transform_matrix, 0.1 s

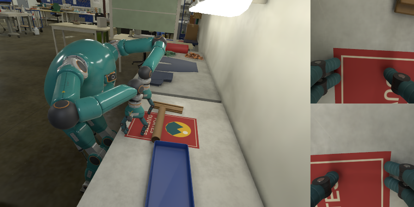R 388 -273 17, 0 -1 -100, -100 -5 0, 61, tips 0 -41 146, 12 37 146, -12 38 146. L 378 -74 17, 0 0 -100, 100 5 0, 58, tips 0 38 146, 12 -37 147, -12 -37 147. Base. Camera 588 -942 554, -14 87 -47, 98 20 8
right matrix: 0.053 -0.999 -0.001 0.388 -0.999 -0.053 -0.008 -0.273 0.007 0.001 -1.000 0.017; gripper: 0.061; thumb: 0.000 -0.041 0.146; index: 0.012 0.037 0.146; middle: -0.012 0.038 0.146
left matrix: -0.054 0.999 -0.004 0.378 0.999 0.054 0.001 -0.074 0.001 -0.004 -1.000 0.017; gripper: 0.058; thumb: 0.000 0.038 0.146; index: 0.012 -0.037 0.147; middle: -0.012 -0.037 0.147
base: 0.000 0.000 0.000

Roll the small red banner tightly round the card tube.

right matrix: 0.053 -0.999 -0.001 0.390 -0.999 -0.053 -0.008 -0.272 0.008 0.001 -1.000 0.014; gripper: 0.052; thumb: 0.000 -0.036 0.146; index: 0.012 0.032 0.146; middle: -0.012 0.033 0.146
left matrix: -0.054 0.999 -0.004 0.380 0.999 0.054 0.000 -0.074 0.000 -0.004 -1.000 0.015; gripper: 0.049; thumb: 0.000 0.033 0.146; index: 0.012 -0.032 0.147; middle: -0.012 -0.032 0.147
